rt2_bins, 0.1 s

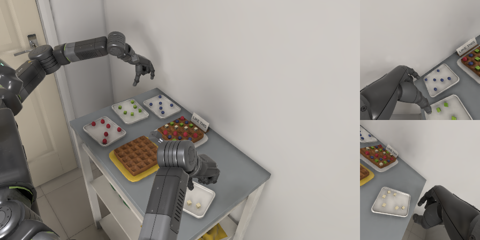R 492 -281 173, 0 0 -100, 98 18 0, 12, tips 15 27 125, 15 66 126, 6 44 74, -10 40 66, -22 39 60. L 615 307 161, 3 0 -100, -99 -14 -3, 52, tips 15 0 124, 15 -91 125, 6 -44 75, -9 -40 66, -22 -39 60. Base. Camera 145 -672 827, 44 63 -63, 85 -53 6

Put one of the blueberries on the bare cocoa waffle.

0 128 128 128 128 128 128 222 128 128 128 128 128 128 128 128 128 128 128 128 128 128 128 131 128 123 128 128 128 136 128 128 128 128 132 122 128 128 128 128 128 128 128 128 128 128 128 128
